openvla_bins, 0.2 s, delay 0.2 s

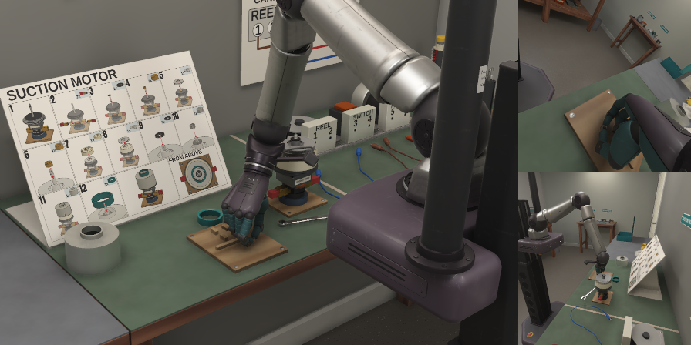R -17 140 1579, -2 90 43, -44 37 -82, 1, tips 18 34 106, 18 57 108, 6 44 65, -10 41 59, -21 40 53. Base. Camera 808, 2 -90 -43

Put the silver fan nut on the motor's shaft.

132 96 120 128 128 128 1 128 128 128 128 128 128 128 128 128 128 128 128 128 128 128 128 128 128
